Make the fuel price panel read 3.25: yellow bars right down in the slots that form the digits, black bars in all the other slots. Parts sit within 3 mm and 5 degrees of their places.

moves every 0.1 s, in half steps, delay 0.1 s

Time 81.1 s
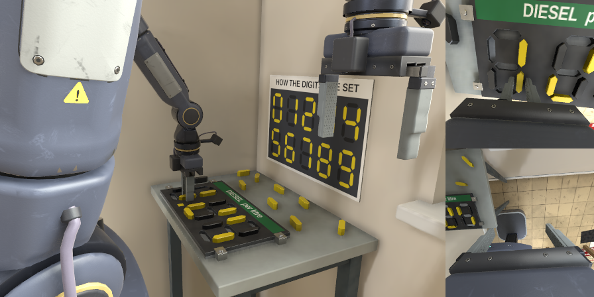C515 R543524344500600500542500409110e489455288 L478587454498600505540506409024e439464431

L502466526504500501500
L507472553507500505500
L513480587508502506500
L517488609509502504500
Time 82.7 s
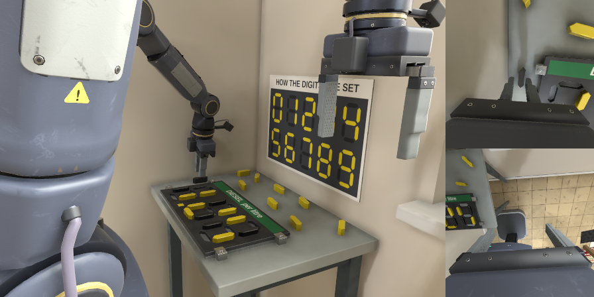C515 R543524344500600500542500409110e489455288 L485585495492598519537521409024e449474442

L498524499
L497512498
L497504498
hold
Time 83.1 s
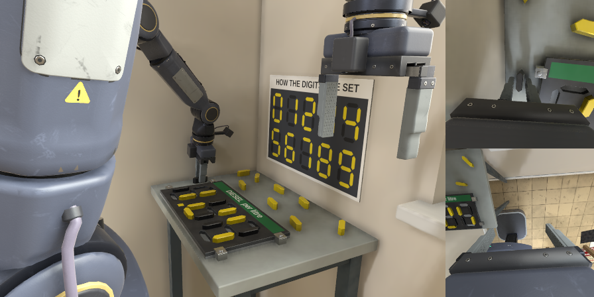C515 R543524344500600500542500409110e489455288 L485589495492598519537521409024e450476443

hold
L498500499500498500476
hold
L499498497500500500500
L499498497
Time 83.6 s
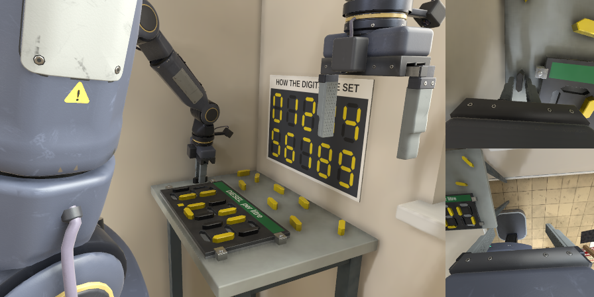C515 R543524344500600500542500409110e489455288 L484590495491598519538521410024e451477444

hold
hold
hold
hold
L500480500e486494500
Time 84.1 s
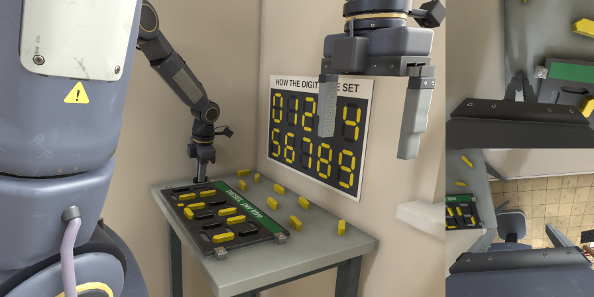C515 R543524344500600500542500409110e489455288 L485589494491598519537521410013e451477443

L499460497e478484493
L500454478497500498500
L502464455491500496500
L501478431487498494500
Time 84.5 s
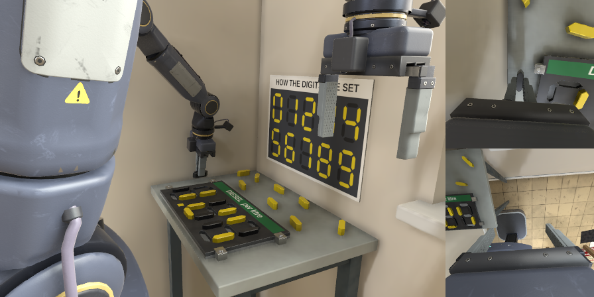C515 R543524344500600500542500409110e489455288 L485583493492598518538520409013e447473442

L503494417483496493500
L504504427485496494500
L504510445489498495500
L500512468
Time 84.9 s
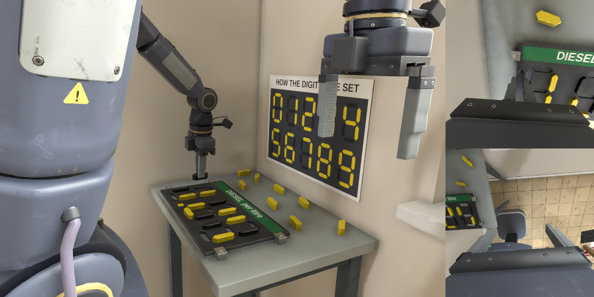C515 R543524344500600500542500409110e489455288 L486582476497600507540507409013e442469438

L498512489
hold
L500502500
L500498500500500500500
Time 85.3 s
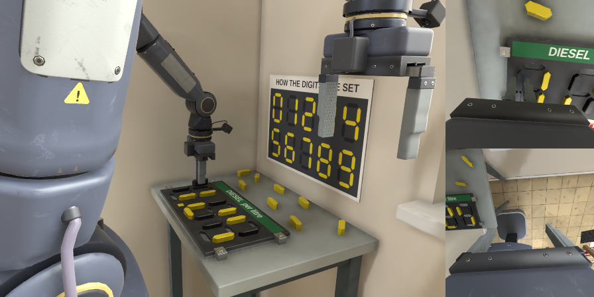C515 R543524344500600500542500409110e489455288 L486584474497600505540506409013e442469438

L498498499
L498500499498500499500
L498504499495500497500
L498506499492500497500
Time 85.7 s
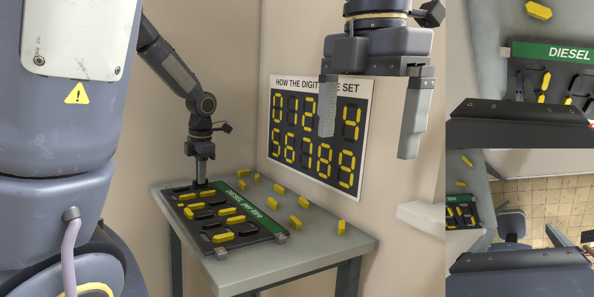C515 R543524344500600500542500409110e489455288 L486584474498600504540505409013e442470439

L498510499494500498500
L498512499
L498512499
L498510499500500500511
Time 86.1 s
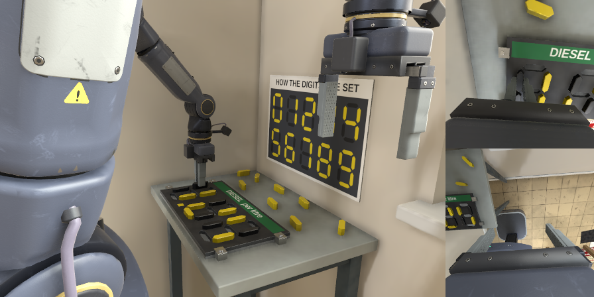C515 R543524344500600500542500409110e489455288 L486587474499600500541501409013e443472441

L498506499
hold
hold
hold
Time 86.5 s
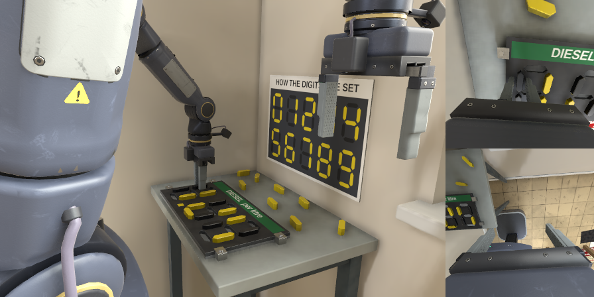C515 R543524344500600500542500409110e489455288 L486588474499600500541501409024e443472442

hold
L498484499
L502470501
L518466517504500501500
L537470538508500503500
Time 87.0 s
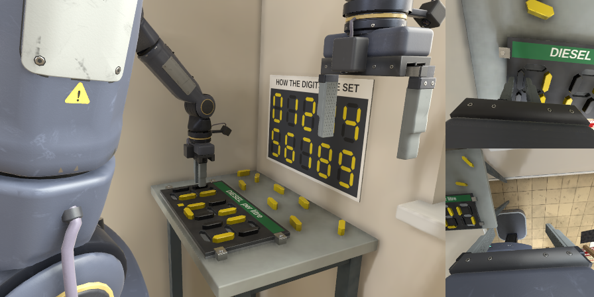C515 R543524344500600500542500409110e489455288 L486585474499600500541501409024e442471441

L557478561509500504500
L572484576512498503500
L576490581514498505500
L577496582515500506500
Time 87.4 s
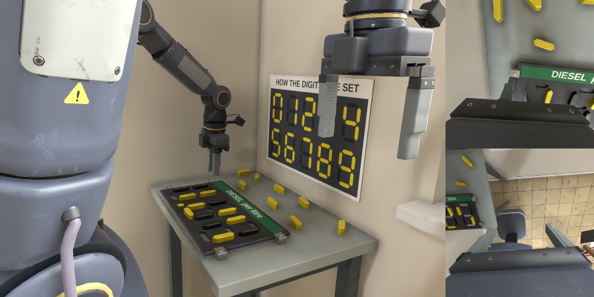C515 R543524344500600500542500409110e489455288 L498580487496600507541508409024e450476443

L577504582515500506500
L576510581514498505500
L563514567512498503500
L545516551511500502500
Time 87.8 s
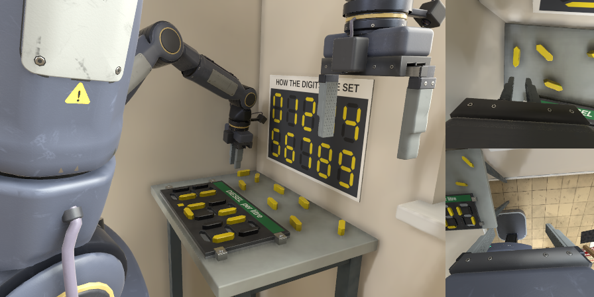C515 R543524344500600500542500409110e489455288 L515581505492598517541519411024e466491447

L524514526
L507510507
L500506500
hold
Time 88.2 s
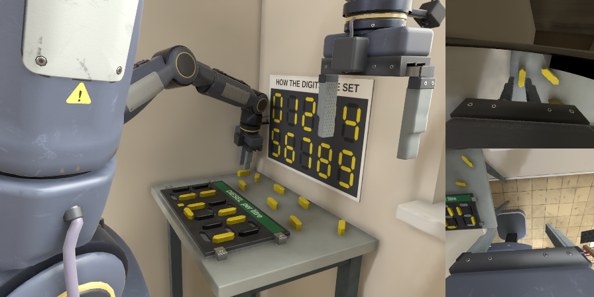C515 R543524344500600500542500409110e489455287 L521584512490597521541523412024e472502449

hold
hold
L498510499
L498524496
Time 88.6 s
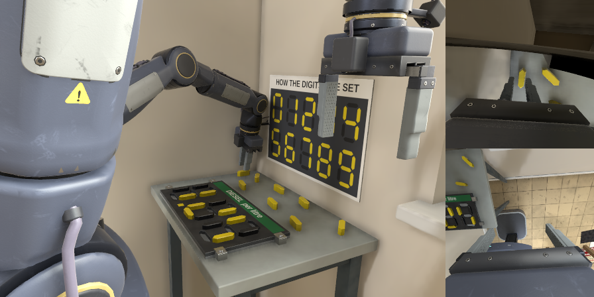C515 R543524344500600500542500409110e489455288 L521585512491597521541523412024e472502449

L498524496
L498514499
hold
hold
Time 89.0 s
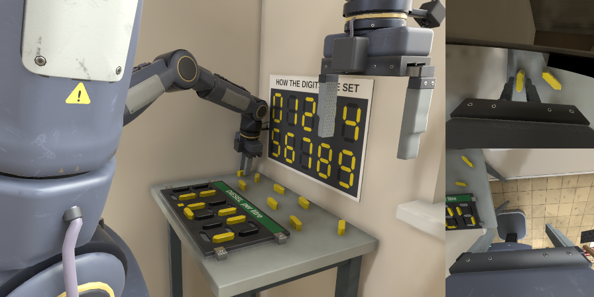C515 R543524344500600500542500409110e489455288 L521589512491597521541523412024e473504450

L499498497500500500476
hold
L498500499
hold
hold
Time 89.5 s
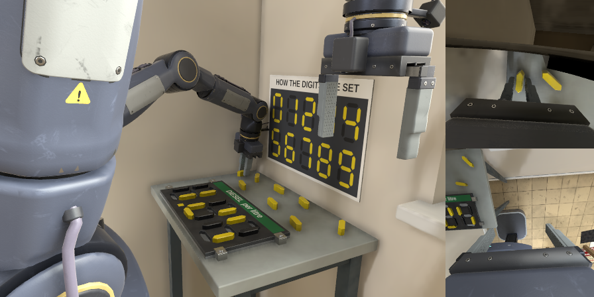C515 R543524344500600500542500409110e489455288 L521590512491597521541523412016e473504450

hold
hold
hold
L497478498
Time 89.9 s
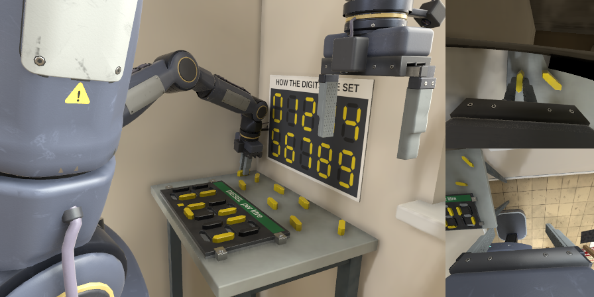C515 R543524344500600500542500409110e489455288 L521589512491597521541523412014e473504450

L495458494500496500500
L480456479498480499500
L462464460497464498500
L440474439495450497500
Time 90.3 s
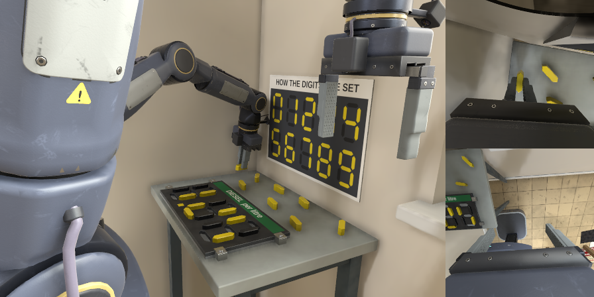C515 R543524344500600500542500409110e489455288 L518582509489597520550522416013e471499448

L426482425495440497500
L420488419495436497500
L420492419495436494500
L418494417495436494500
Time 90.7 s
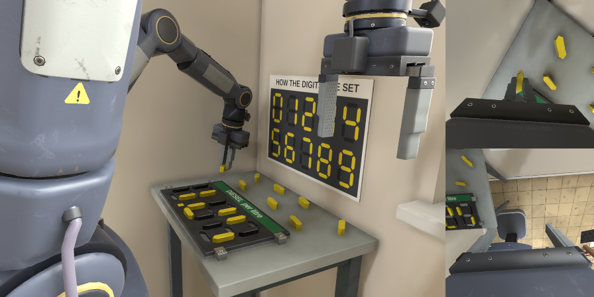C515 R543524344500600500542500409110e489455288 L501579491486599510585517451013e460479440

L420496419496436495500
L420500416497436493500
L420504419497436493500
L418508417499436494500
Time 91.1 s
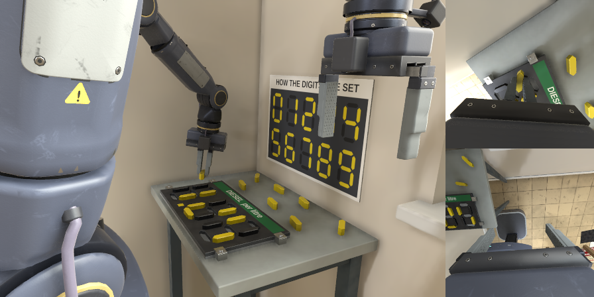C515 R543524344500600500542500409110e489455288 L485579475488599502599512490013e452470434

L422510422499438494500
L436510434501444496500
L450512449501454496500
L473512472499474497500
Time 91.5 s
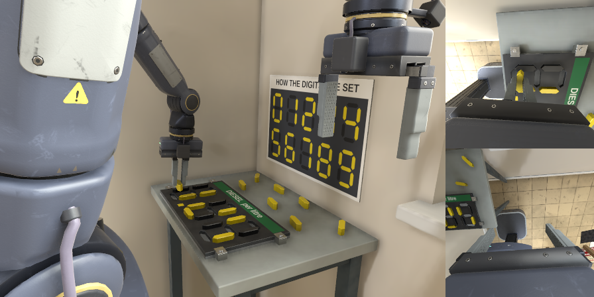C515 R543524344500600500542500409110e489455288 L470582460492600498594508533013e441462427

L490512490
L498508499
hold
hold
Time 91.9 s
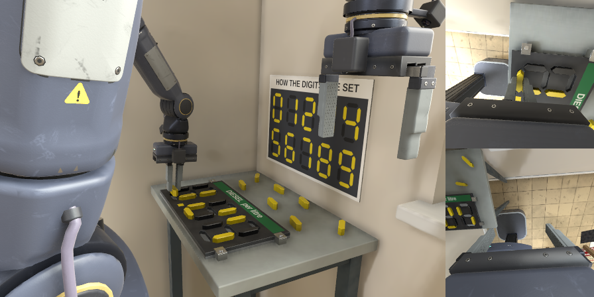C515 R543524344500600500542500409110e489455288 L468584458493600497591507540013e440462427

L498504499501500503500
L497510501
L500512500499500502500
L500510500
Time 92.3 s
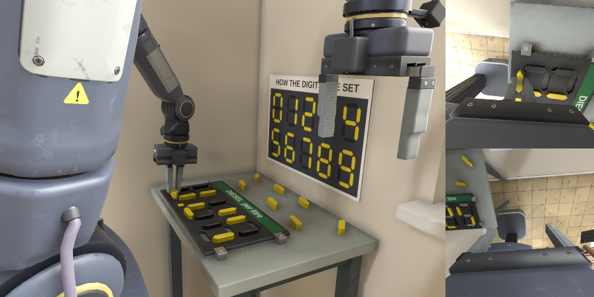C515 R543524344500600500542500409110e489455288 L468586458492600497591509540013e442463428

L498510499
L498512499500500500510
hold
hold
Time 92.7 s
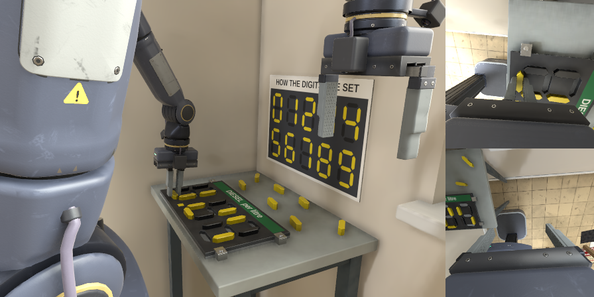C515 R543524344500600500542500409110e489455288 L468588458492600496591509540017e444464429

hold
L498500499
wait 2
L498484499
L502468501
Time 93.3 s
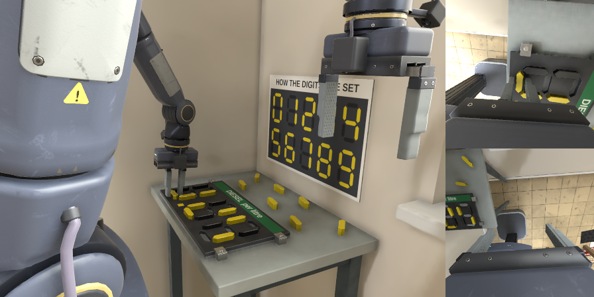C515 R543524344500600500542500409110e489455288 L468588458492600496591509540023e444464429

L520468514503506499500
L544478528504514498500
L572484544505520493500
L587488557506524492500
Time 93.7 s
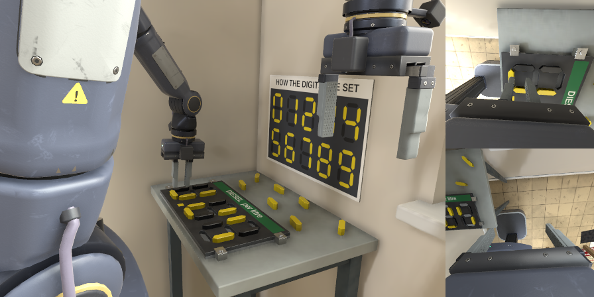C515 R543524344500600500542500409110e489455288 L475582463493600499594507534023e443463427

L592490561506526492500
L595490560506526492500
L592494561506526492500
L593498559504526491500
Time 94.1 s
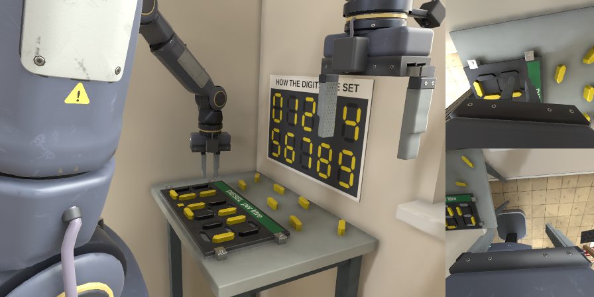C515 R543524344500600500542500409110e489455288 L496580476499600503599501516023e452469432

L593502559504526491500
L595504563504528491500
L594508562504526491500
L589510558504524491500
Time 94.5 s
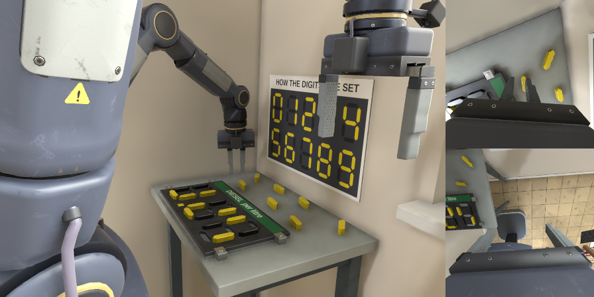C515 R543524344500600500542500409110e489455288 L516581490506600505600494495023e462480440

L574510548503522492500
L556510536502516494500
L529510518502508494500
L508510506
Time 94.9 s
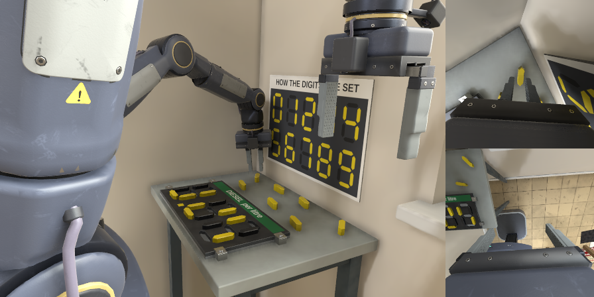C515 R543524344500600500542500409110e489455288 L531584499511599505598490481023e470495446

L500504500
L498502499
hold
hold
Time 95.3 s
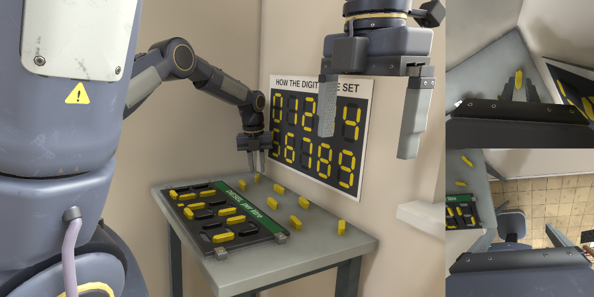C515 R543524344500600500542500409110e489455287 L532585500512599505598489481023e471497447

L499508497
L499516497
L498518496
L498512496
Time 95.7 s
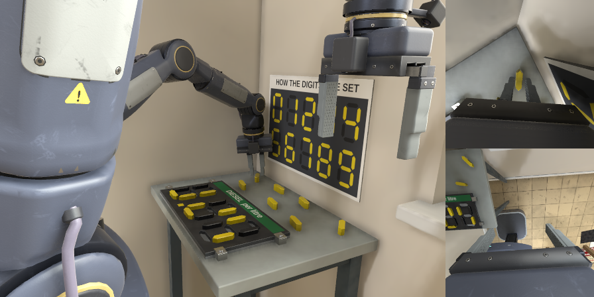C515 R543524344500600500542500409110e489455288 L532588499512599505598489481023e471498447

L498504499
hold
hold
L499498497500500500477
hold
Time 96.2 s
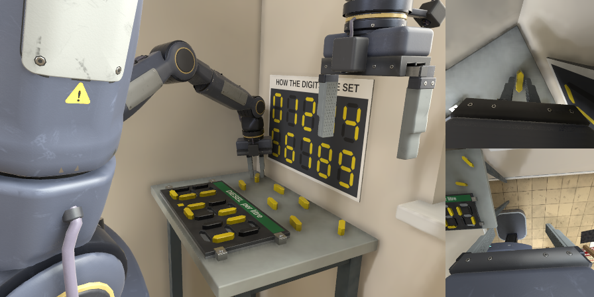C515 R543524344500600500542500409110e489455288 L532589499512599505598489481023e471499447

hold
L498498499
hold
hold
L498478499
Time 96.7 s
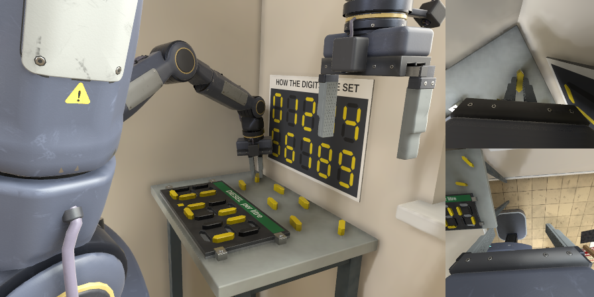C515 R543524344500600500542500409110e489455288 L532589499512599505598489481013e472499447

L495460497
L478456483500492500500
L455464467501484503500
L433474452501478503500
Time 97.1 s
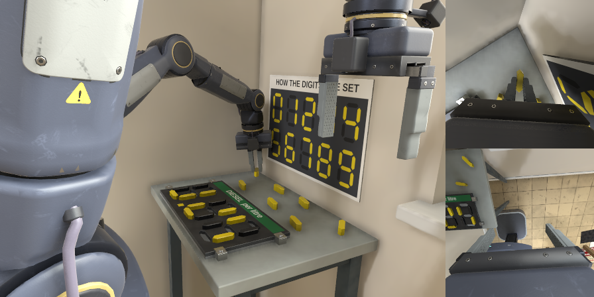C515 R543524344500600500542500409110e489455288 L528582497512599506598489485013e468489444

L418482439499472502500
L409488435499468502500
L409492435501468503500e447436464
L409498435499468504500e452446464
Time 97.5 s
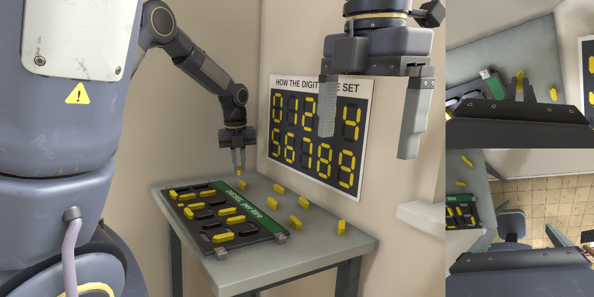C515 R543524344500600500542500409110e489455288 L513579486510599508599490503013e460477438

L410502436498470503500
L412508435498470503500
L412510437499470502500
L425512446499474502500
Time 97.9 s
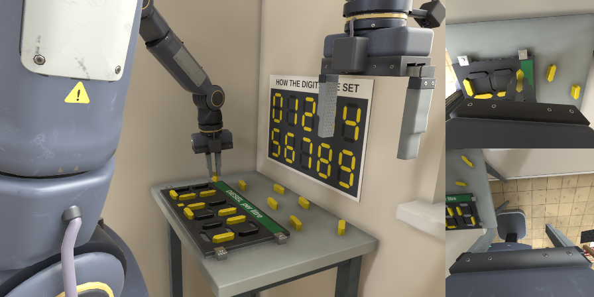C515 R543524344500600500542500409110e489455288 L494580473506599510596492526013e449466430

L445512460499480502500
L470512480
L488512492
L497508498
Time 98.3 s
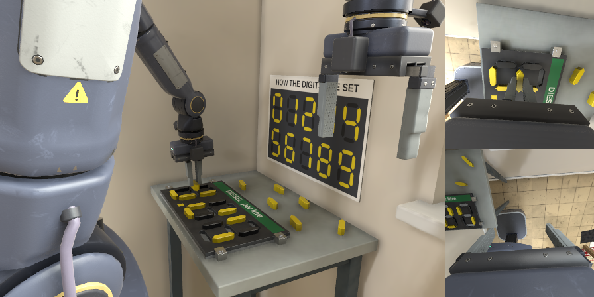C515 R543524344500600500542500409110e489455288 L482582464504599510591492540013e444462426

hold
L500498500
hold
hold
L498504499
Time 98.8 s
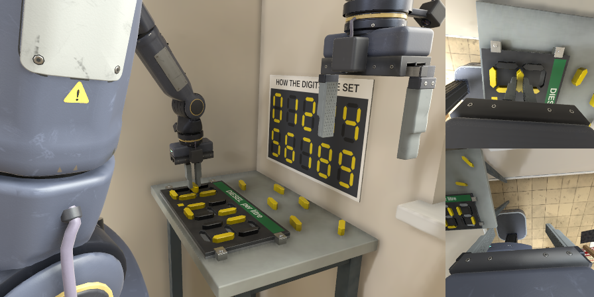C515 R543524344500600500542500409110e489455288 L482584464504599510591493540013e445463426

L500508500501500498500
L500510500
L499512497
L499512497
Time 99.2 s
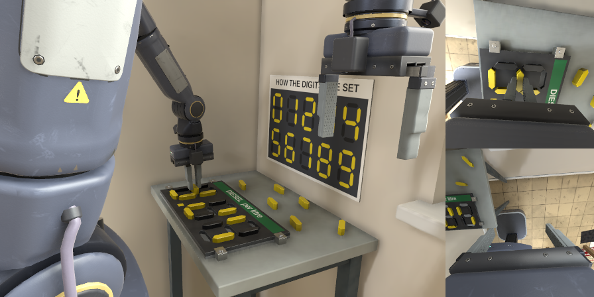C515 R543524344500600500542500409110e489455288 L482585464504599510591492540013e446463427

L498510499500500500510
L498506499500500500509
hold
hold
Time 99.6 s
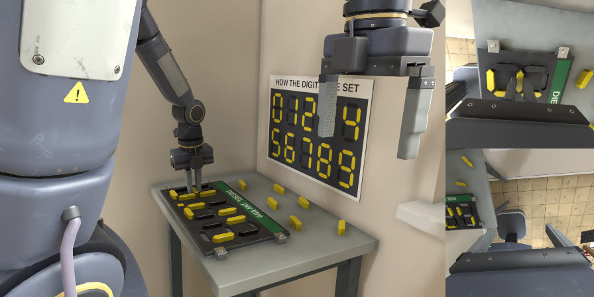C515 R543524344500600500542500409110e489455288 L482588464504599510591492540023e448464428

hold
hold
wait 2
L498484499
L502468501
